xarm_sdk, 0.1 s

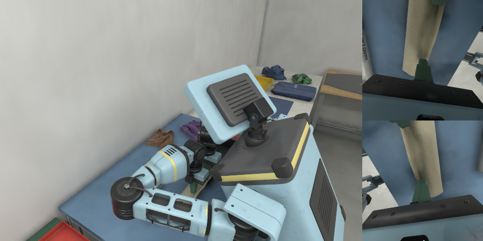R 331 -55 57, 0 1 -100, 100 -1 0, 0. L 330 68 56, 0 1 -100, -100 0 0, 0. Base. Camera -28 707 821, 47 -72 -50, -84 -54 -1
right.set_servo_cartesian([331.5, -55.1, 57.5, -179.8, -0.7, 89.7])
right.set_gripper_position(0)
left.set_servo_cartesian([329.8, 67.6, 55.9, 179.9, 0.5, -90.1])
left.set_gripper_position(0)
base.move(0.0, 0.0, 0.0)

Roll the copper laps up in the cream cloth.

right.set_servo_cartesian([335.6, -55.4, 45.5, -180.0, -0.8, 89.6])
right.set_gripper_position(1)
left.set_servo_cartesian([333.9, 67.3, 44.9, 180.0, 0.4, -90.1])
left.set_gripper_position(2)
